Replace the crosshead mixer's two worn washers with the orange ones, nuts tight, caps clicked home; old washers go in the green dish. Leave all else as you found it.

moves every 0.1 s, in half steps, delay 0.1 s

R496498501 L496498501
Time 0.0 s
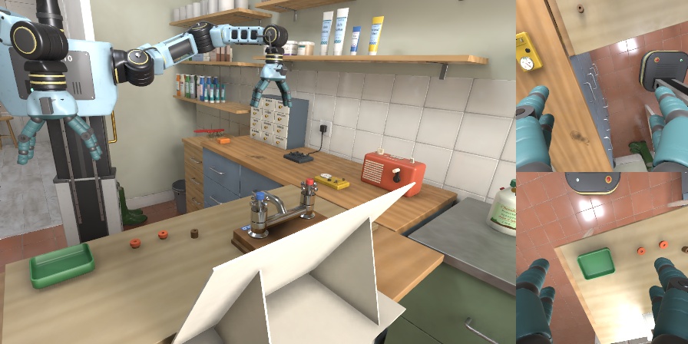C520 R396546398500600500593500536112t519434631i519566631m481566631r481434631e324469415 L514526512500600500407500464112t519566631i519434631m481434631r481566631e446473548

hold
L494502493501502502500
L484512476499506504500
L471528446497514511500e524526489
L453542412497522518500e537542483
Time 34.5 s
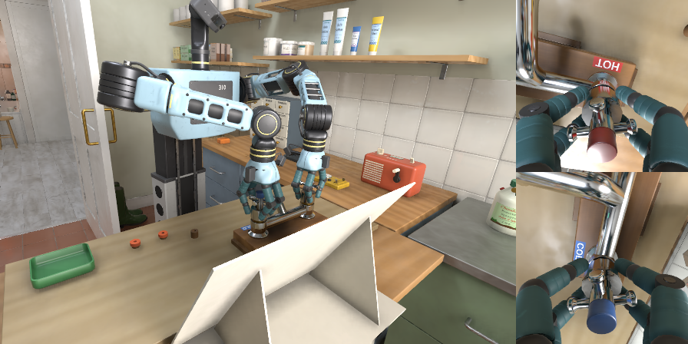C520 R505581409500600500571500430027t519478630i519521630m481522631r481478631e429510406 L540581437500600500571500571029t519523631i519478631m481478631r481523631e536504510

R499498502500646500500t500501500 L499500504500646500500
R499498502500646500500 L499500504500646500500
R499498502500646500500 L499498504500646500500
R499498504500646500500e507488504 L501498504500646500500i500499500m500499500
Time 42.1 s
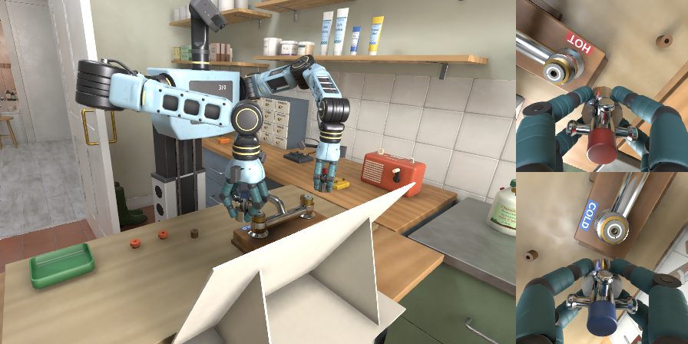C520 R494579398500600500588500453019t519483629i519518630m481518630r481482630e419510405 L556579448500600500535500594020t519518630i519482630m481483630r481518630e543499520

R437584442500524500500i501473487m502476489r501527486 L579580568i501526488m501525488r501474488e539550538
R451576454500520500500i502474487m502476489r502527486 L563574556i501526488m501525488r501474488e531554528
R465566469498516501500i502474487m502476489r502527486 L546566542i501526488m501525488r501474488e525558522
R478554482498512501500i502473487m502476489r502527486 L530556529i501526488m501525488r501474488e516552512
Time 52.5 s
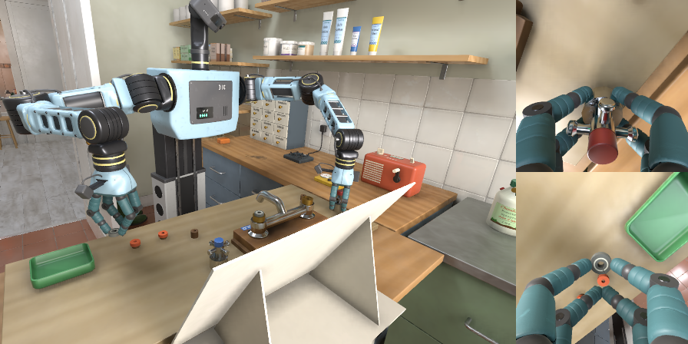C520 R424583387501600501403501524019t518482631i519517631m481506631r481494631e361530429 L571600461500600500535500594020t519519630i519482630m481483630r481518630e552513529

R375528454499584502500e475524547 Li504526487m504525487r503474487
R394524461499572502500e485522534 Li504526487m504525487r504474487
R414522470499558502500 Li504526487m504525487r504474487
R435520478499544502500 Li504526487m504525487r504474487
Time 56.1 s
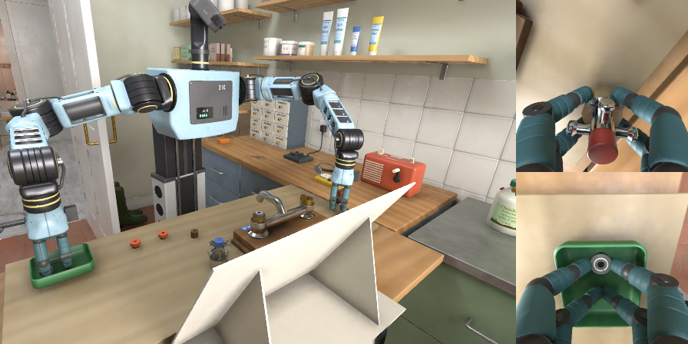C520 R397600376500600500439500579019t518482631i519517631m481506631r481494631e355536441 L572600461500600500535500594020t519519630i519482630m481483630r481518630e552513529

Rt500501500i500498500m500498500r500502500 Li504526487m504525487r504474487
Rt500499500i500501500m500501500r500499500 Li504526487m504525487r504474487
Rt500497500i500503500m500503500r500497500 Li504526487m504525487r504474487
Rt500495500i500505500m500505500r500495500 Li504526487m504525487r504474487
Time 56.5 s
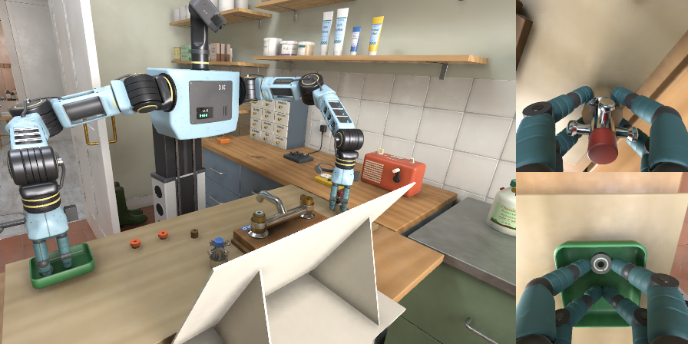C520 R397600376500600500439500579021t518481631i519518631m481507631r481493631e355536441 L572600461500600500535500594020t519519630i519482630m481483630r481518630e552513529

Rt500490500i500510500m500517500r500483500 Li504526487m504525487r504474487
Rt500494500i500506500 Li504526487m504525487r504474487
Rt500499500 Li504526488m504525488r504474487
Li504526488m504525488r504474487
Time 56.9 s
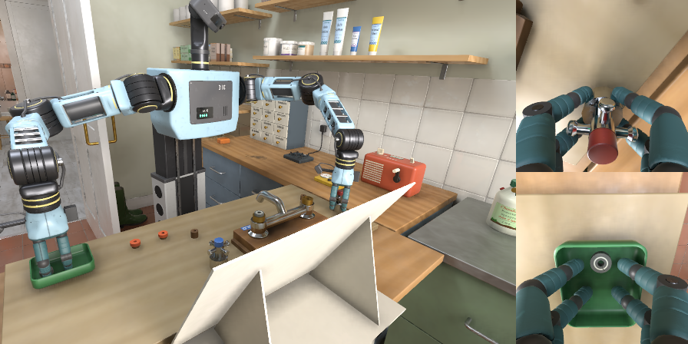C520 R397600376500600500439500579036t518473631i519525631m481521631r481479631e355536441 L572600461500600500535500594020t519519630i519482630m481483630r481518630e552513529

Lt498485494i504526487m504525487r504474487
R499496502 Li504526487m504525487r504474487
R499484502m500501500 Li504526487m504525487r504474487
R502472506 Li504526487m504525487r504474487
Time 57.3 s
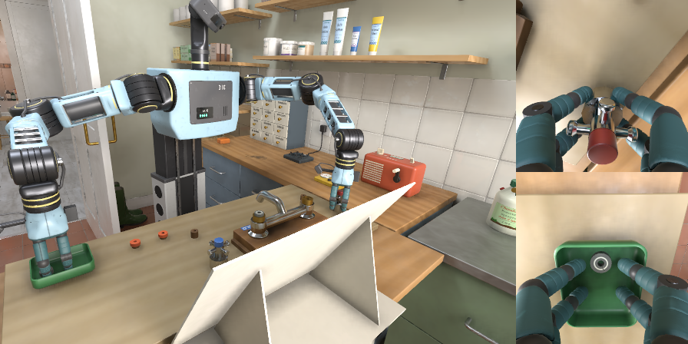C520 R397600376500600500439500579034t518475631i519525631m481524631r481475631e355536441 L572600461500600500535500594021t518519630i519482630m481483630r481518630e552513529

R512458513 Li504526487m504526487r504474487
R529450527e500500500 Li504526487m504526487r504474487
R556454546e503504497 Li504526487m504526487r504474487
R580462564e504502493 Li504526487m504526487r504474487
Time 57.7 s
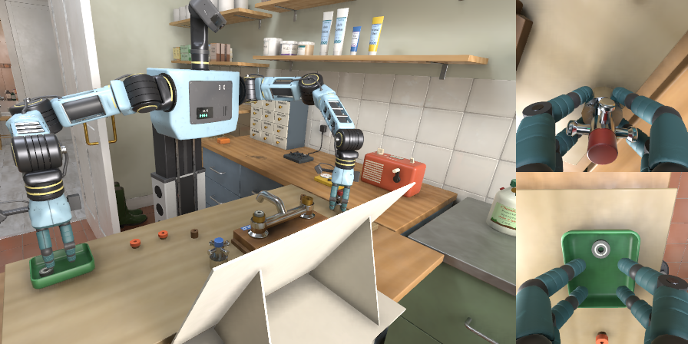C520 R399593378500600499439500579034t518475631i519525631m481525631r481475631e355536441 L572600461500600500535500594021t518519630i519482630m481483630r481518630e552513529

R601478578e506498486 Li504526487m504526487r504474487
R608490587e513492473 Li504526487m504526487r504474487
R605500583e516480464 Li504526488m504526488r504474487
R595508578e520470456 Li504526488m504526488r504474487
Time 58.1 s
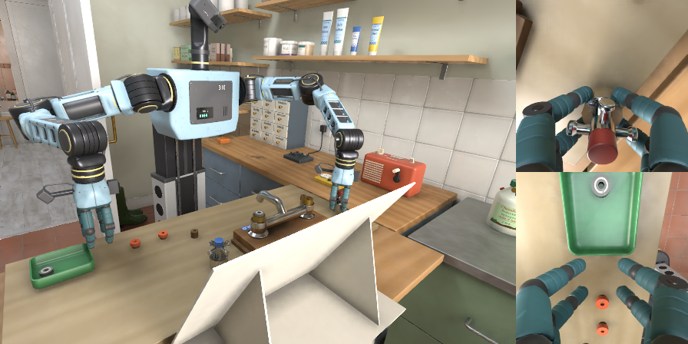C520 R416590391499600499439500579034t518475631i519525631m481525631r481475631e356536440 L572600461500600500535500594021t518519630i519482630m481483630r481518630e552513529

R580512566e518466457 Li504526487m504526487r504474487
R565516556e523468458 Li504526487m504526487r504474487
R548516542e519472465 Li504526487m504526487r504474487
R532516530e517478472 Li504526487m504526487r504474487
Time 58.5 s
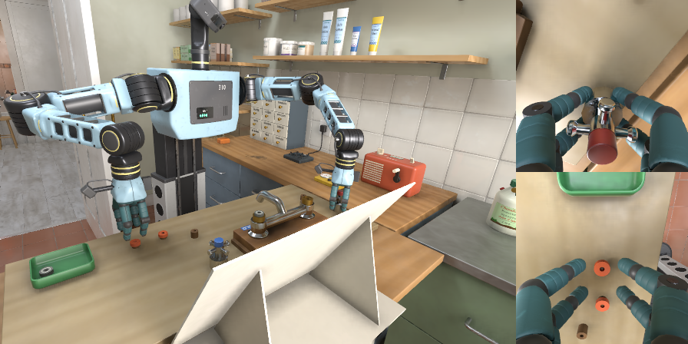C520 R429592401499600499439500579034t518475631i519525631m481525631r481475631e359531433 L572600461500600500535500594021t518519630i519482630m481482630r481518630e552513528

R518512520501500498500 Li504526487m504526487r504474487
Li504526488m504526487r504474487
Li504526488m504526487r504474487
Li504526488m504526487r504474487
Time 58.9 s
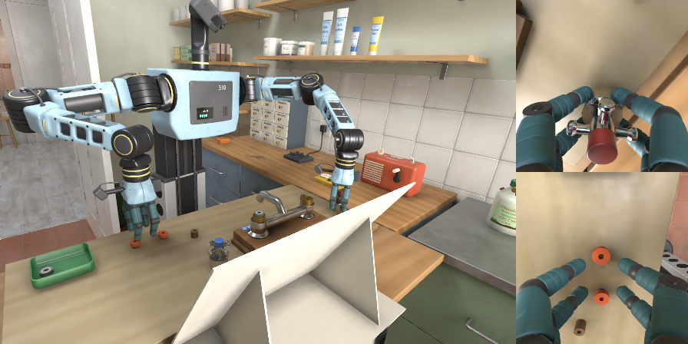C520 R432594404500600500439500579034t518475631i519525631m481525631r481475631e361528430 L572600461500600500535500594021t518519630i519482630m481482630r481518630e552513529

Li504526487m504526487r504474487
Li504526488m504526487r504474487
Li504526488m504526487r504474487
R500504500 Li504526488m504526487r504474487
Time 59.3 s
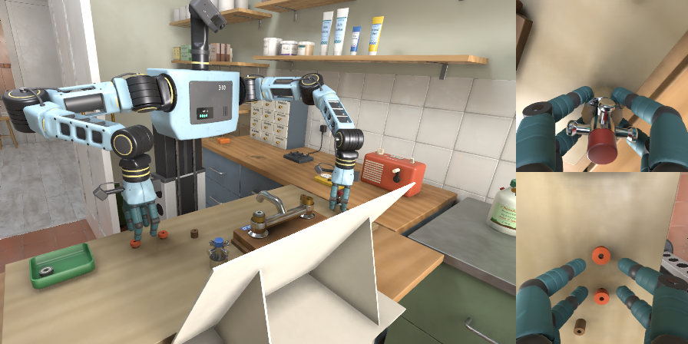C520 R432594404500600500439500579034t518475631i519525631m481525631r481475631e361528430 L572600461500600500535500594021t518519630i519482630m481482630r481518630e552513529

R500512500 Li504526488m504526487r504474487
R500522500e507490489 Li504526488m504526487r504474487
R499526502e511484486 Li504526488m504526487r504474487
R499524502 Li504526488m504526487r504474487
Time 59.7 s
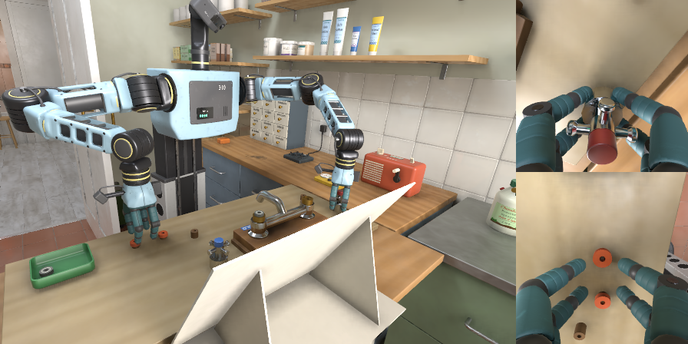C520 R432597404500600500439500579034t518475631i519525631m481525631r481475631e361528429 L572600461500600500535500594021t518519630i519482630m481482630r481518630e552513529

R499518502 Li504526488m504526487r504474487
R499510502 Li504526488m504526487r504474487
Lt499485495i504526488m504526487r504474487
Li504526488m504526487r504474487
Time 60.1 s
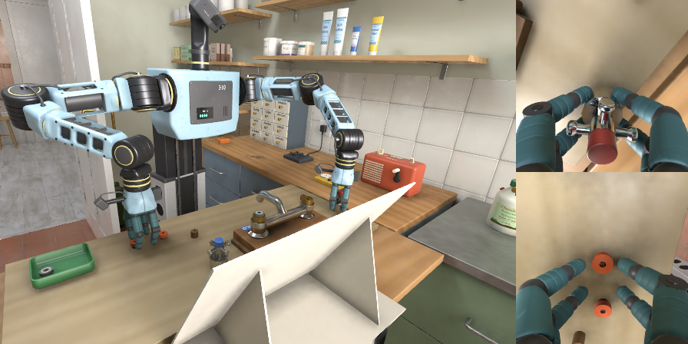C520 R432600403500600500439500579034t518475631i519525631m481525631r481475631e362526428 L572600461500600500535500594021t518519630i519482630m481482630r481518630e552513529

Li504526488m504526487r504474487
Li504526487m504526487r504474487
Li504526487m504526487r504474487
Lt499484494i504526488m504526487r504474487
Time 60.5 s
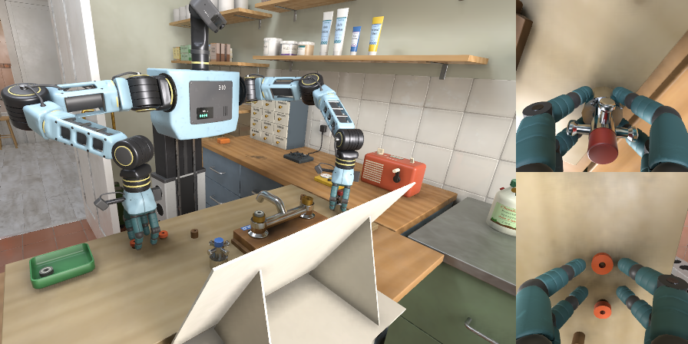C520 R432600403500600500439500579034t518475631i519525631m481525631r481475631e362526428 L572600461500600500535500594021t518519630i519482630m481483630r481518630e552513529

Rt500505500i500495500m500495500r500505500 Li504526488m504526487r504474487
Li504526488m504526487r504474487
Rt500505500i500495500m500494500r500505500 Li504526487m504526487r504474487
Rt500505500i500495500m500494500r500505500 Li504526487m504526487r504474487
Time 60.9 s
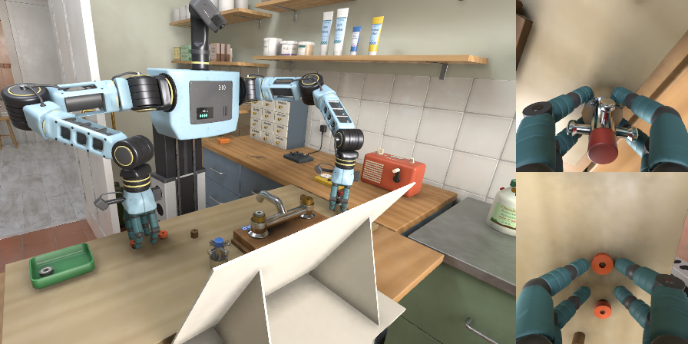C520 R432600403500600500439500579026t518479631i519522631m481521631r481479631e362526428 L572600461500600500535500594021t518519630i519482630m481483630r481518630e552513529

Rt500505500i500495500m500495500r500505500 Li504526488m504526487r504474487
Rt500505500i500495500m500494500r500505500 Li504526488m504526487r504474487
Rt500499500i500500499m500494500r500505500 Li504526488m504526487r504474487
Rm500494500r500505500 Li504526488m504526487r504474487
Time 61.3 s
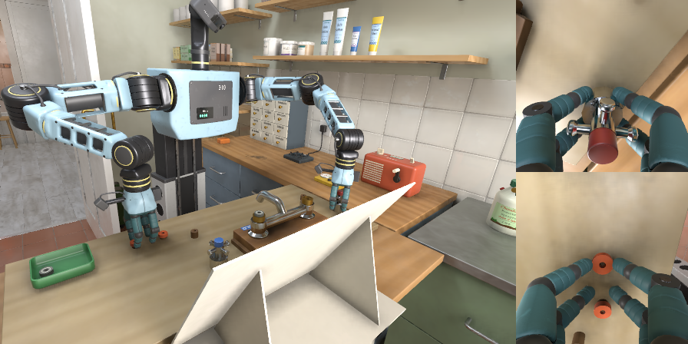C520 R432600403500600500439500579021t518482632i519519632m481515631r481484631e362526428 L572600461500600500535500594021t518519630i519482630m481483630r481518630e552513529

Rm500494500r500505500 Li504526488m504526487r504474487
Rm500494500r500505500 Li504526488m504526487r504474487
Ri500501501m500494500r500505500 Li504526488m504526487r504474487
Rm500495500r500505500 Li504526488m504526487r504474487
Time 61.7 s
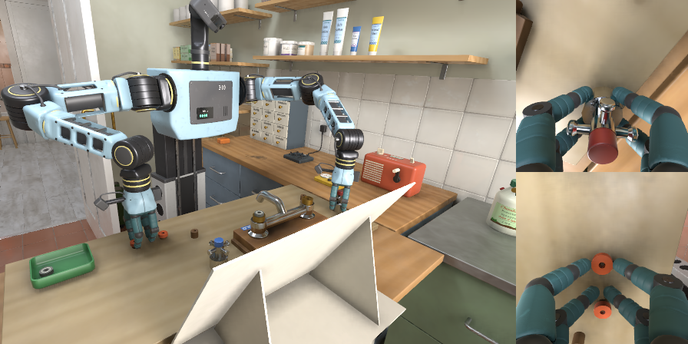C520 R432600403500600500439500579023t518481631i519520631m481508631r481490631e362526428 L572600461500600500535500594021t518519630i519482630m481483630r481518630e552513529

Rt500501500m500498500 Li504526488m504526487r504474487
Rt500505498i500494498m500495497r500505497 Li504526488m504526487r504474487
Rt500504500i500495500m500498500r500504500 Li504526488m504526487r504474487
R501496502t500501500i500499499m500498499r500502499 Li504526488m504526487r504474487
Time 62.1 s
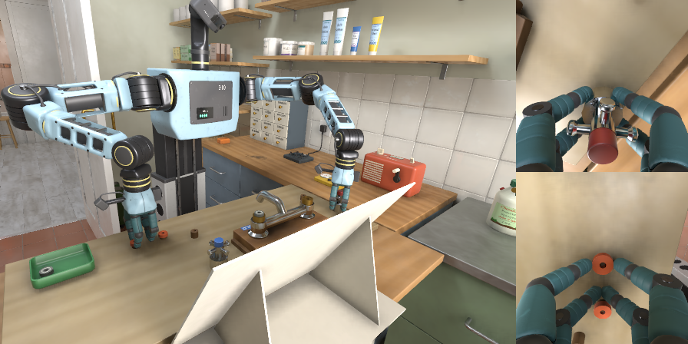C520 R432600403500600500439500579021t518482631i519520631m481506631r481493631e362526428 L572600461500600500535500594021t518519630i519482630m481483630r481518630e552513529

R501488504500496500500t500503499i500494498m500494497r500506497 Li504526488m504526487r504474487
R504476505500490500500t500504498i500492497m500492496r500508496 Li504526488m504526487r504474487
R517464507500476500500m500491497 Li504526488m504526487r504474487
R539450513500452500500t500504499i500493498m500492497 Li504526488m504526487r504474487
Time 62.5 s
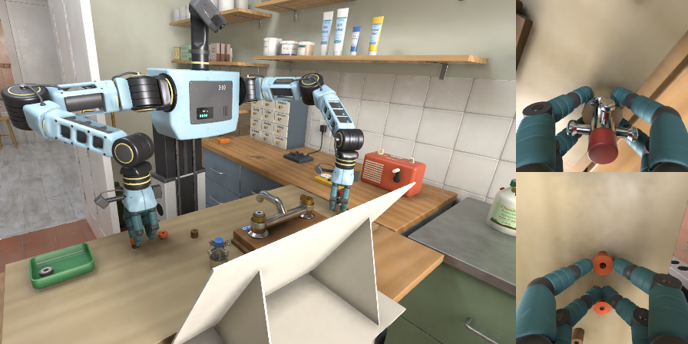C520 R433598404500600500436500577020t518483631i519519631m481505631r481493631e362526428 L572600461500600500535500594021t518519630i519482630m481483630r481518630e552513529

R570442523500426500500 Li504526488m504526487r504474487
R601438530500400500500 Li504526488m504526487r504474487
R624440538500384500500 Li504526488m504526487r504474487
R637442540500374500500e625446416 Li504526488m504526487r504474487
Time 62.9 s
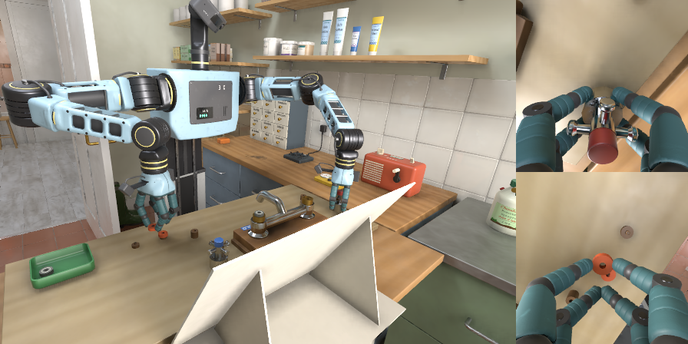C520 R445588407500600500409500542020t518483631i519519631m481505631r481493631e368523421 L571600461500600500535500594021t518519630i519482630m481483630r481518630e552513529

R643446545500370500500 Li504526488m504526487r504474487
R645448544502368499500 Li504526488m504526487r504474487
R647452545501368498500 Li504526488m504526487r504474487
R650456547501368498500e661454474 Li504526488m504526487r504474487
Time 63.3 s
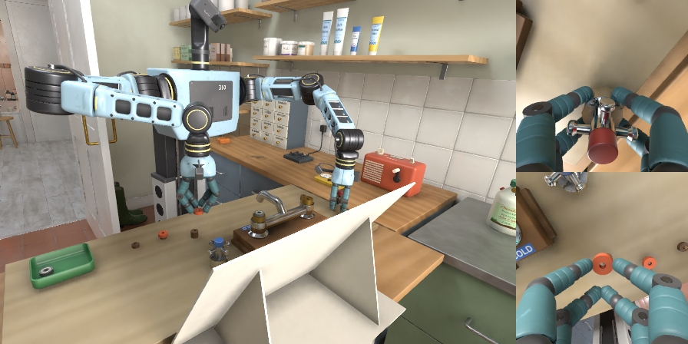C520 R469580413498600500405498468020t518483631i519519631m481505631r481493631e391514408 L572600461500600500535500594021t518519630i519482630m481483630r481518630e552513529

R652460546501368498500e658458490 Li504526488m504526487r504474487
R652466546501368498500 Li504526488m504526487r504474487
R652470546501368498500 Li504526488m504526487r504474487
R652474546501368496500 Li504526488m504526487r504474487
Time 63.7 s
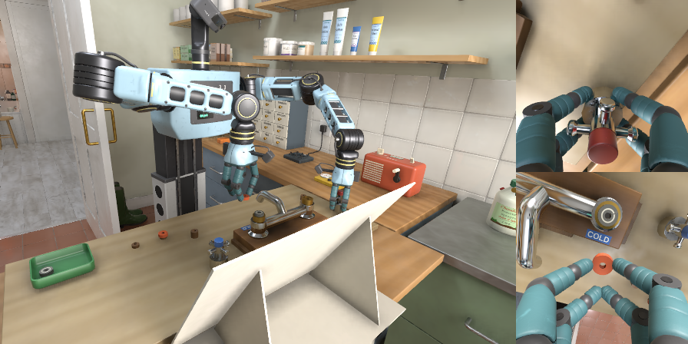C520 R494573421498600500455499411020t518483631i519519631m481505631r481493631e418506405 L572600461500600500535500594021t518519630i519482630m481483630r481518630e552513529

R652480546501370496500 Li504526488m504526487r504474487
R647488545501372496500 Li504526488m504526487r504474487
R638500542501380496500 Li504526488m504526487r503474487
R622510536499394496500 Li504526488m504526487r503474487
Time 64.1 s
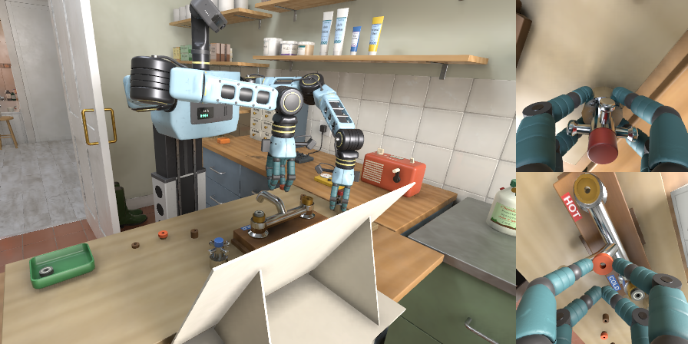C520 R520570428498600500529501404020t518483631i519519631m481505631r481493631e443507411 L572600461500600500535500594021t518519630i519482630m481483630r481518630e552513529

R596524527499410496500 Li504526488m504526487r503474487
R566536518499428496500 Li504526488m503526487r503474487
R538542509499448496500 Li504526488m503526487r503474487
R516540504499470496500 Li504526488m503526487r503474487
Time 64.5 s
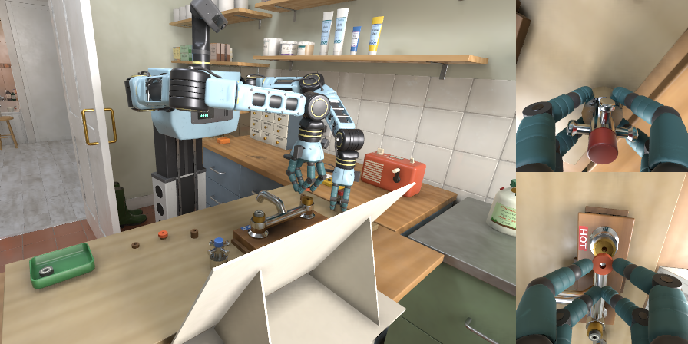C520 R536574433499600500572501431020t518483631i519519631m481505631r481493631e460512422 L572600462500600500535500594021t518519630i519482630m481483630r481518630e552513529

R504530499 Li504526488m503526487r503474487
Li504526488m503526487r503474487
Li504526488m503526487r503474487
R496500501 Li504526488m503526487r503474487
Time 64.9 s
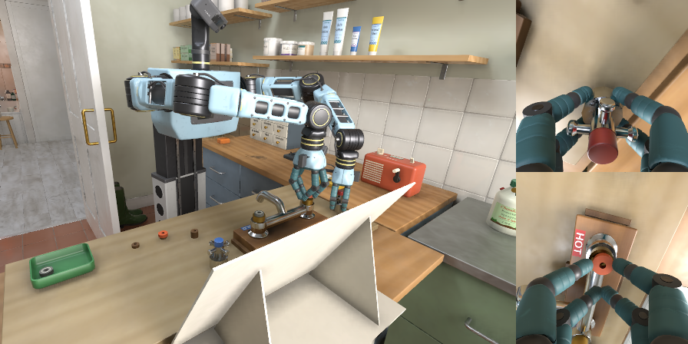C520 R538579433500600500578500438020t518483631i519519631m481505631r481493631e462515423 L572600461500600500535500594021t518519630i519482630m481483630r481518630e552513529

Li504526488m503526487r503474487
Li503526488m503526487r503474487
Li503526488m503526487r503474487
Li503526488m503526487r503474487
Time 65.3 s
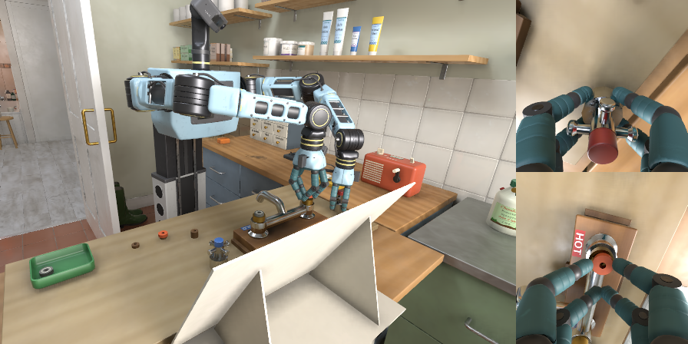C520 R538579433500600500578500438020t518483631i519519631m481505631r481493631e462515423 L572600461500600500535500594021t518519630i519482630m481483630r481518630e552513529

R496498499 Li503526488m503526487r503474487
R493500498 Li503526488m503526487r503474487
Li503526488m503526487r503474487
Li503526488m503526487r503474487
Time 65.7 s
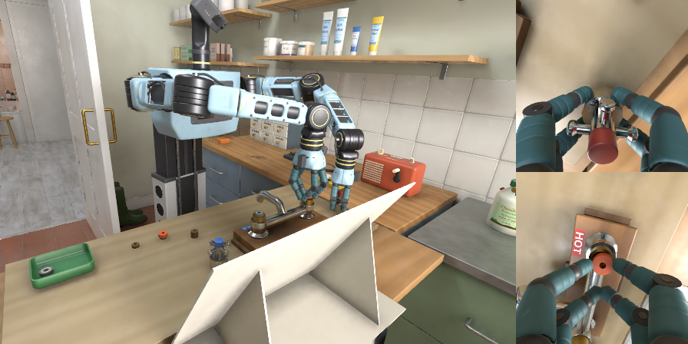C520 R537579433500600500578500438020t518483631i519519631m481505631r481493631e462515423 L572600461500600500535500594021t518519630i519482630m481483630r481518630e552513529

Li503526488m503526487r503474487
Li503526488m503526487r503474487
Li503526488m503526487r503474487
Li503526488m503526487r503474487
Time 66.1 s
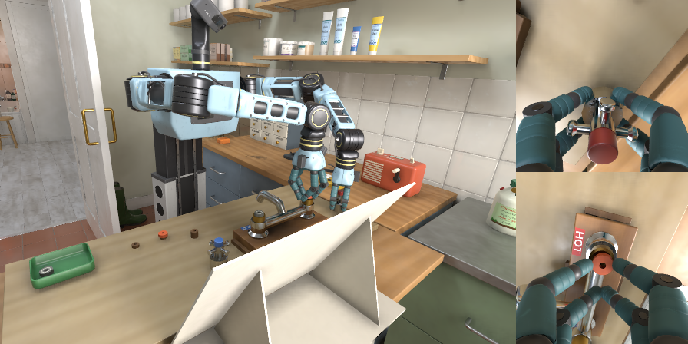C520 R537580433500600500578500438020t518483631i519519631m481505631r481493631e461515423 L572600461500600500535500594021t518519630i519482630m481483630r481518630e552513529

Li503526488m503526487r503474487
R497498503 Li503526488m503526487r503474487
R495500504 Li503526488m503526487r503474487
R495502504 Li503526488m503526487r503474487
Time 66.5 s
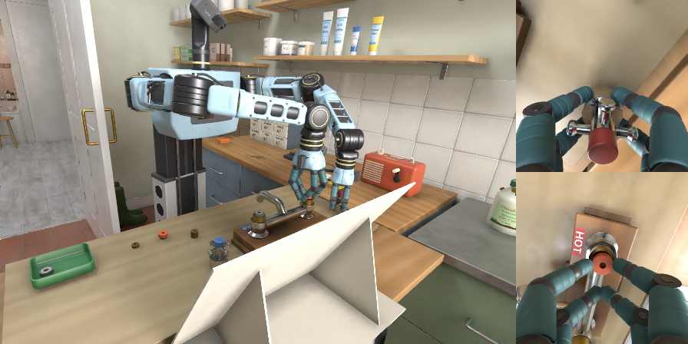C520 R537580433500600500578500438020t518483631i519519631m481505631r481493631e461515423 L572600461500600500535500594021t518519630i519482630m481483630r481518630e552513529

R497504503 Li503526488m503526487r503474487
R496506501 Li503526488m503526487r503474487
R498506501 Li503526488m503526487r503474487
Li503526488m503526487r503474487
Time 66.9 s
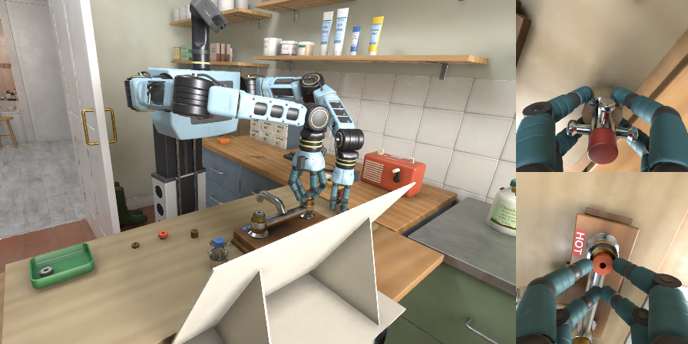C520 R537580433500600500578500438020t518483631i519519631m481505631r481493631e461515423 L572600461500600500535500594021t518519630i519482630m481483630r481518630e552513529

Li503525488m503526487r503474487
Li503525488m503526487r503474487
Li503526488m503526487r503474487
Li503526488m503526487r503474487
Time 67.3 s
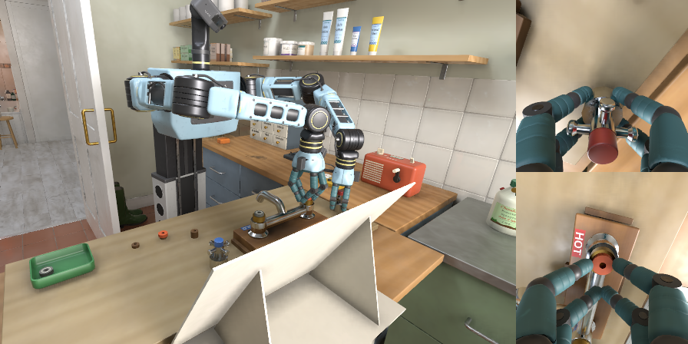C520 R537581433500600500578500438020t518483631i519519631m481505631r481493631e461516423 L572600461500600500535500594021t518519630i519482630m481483630r481518630e552513529

Li503526488m503526487r503474487
Ri500495499m500493497r500507498 Li503525488m503526487r503474487
Rt500502500i500498500m500497499r500503499 Li503525488m503526487r503474487
Rt500499500i500501500m500501500r500499500 Li503525488m503526487r503474487
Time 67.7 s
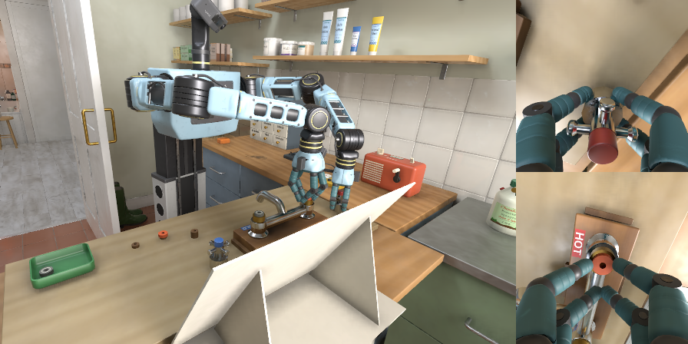C520 R537581433500600500578500438020t518483631i519519631m481505631r481493631e461516423 L572600461500600500535500594021t518519630i519482630m481483630r481518630e552513529

Rt500497500i500503500m500503500r500497500 Li503526488m503526487r503474487
R496498501t500495500i500504500m500505500r500495500 Li503526488m503526487r503474487
Rt500489500i500510500m500519500r500484500 Li503525488m503526487r503474487
Rt500494500i500506500 Li503525488m503526487r503474487
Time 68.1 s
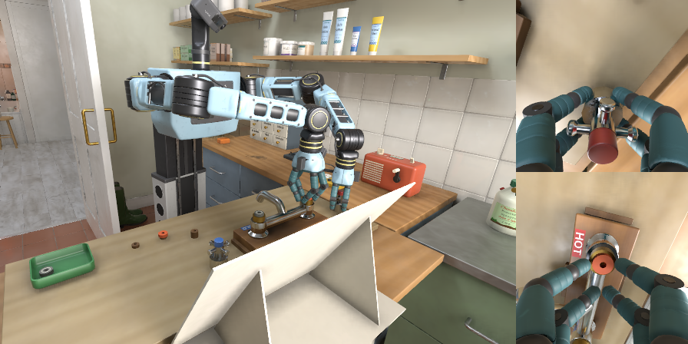C520 R537581433500600500578500438027t518479631i519523631m481509632r481489632e461516423 L572600461500600500535500594021t518519630i519482630m481483630r481518630e552513529

Rt500498500i500501500m500514499r500488499 Li503525488m503526487r503474487
Rm500506499 Li503525488m503526487r503474487
Li503525488m503526487r503474487
Rr500499500 Li503525488m503526487r503474487
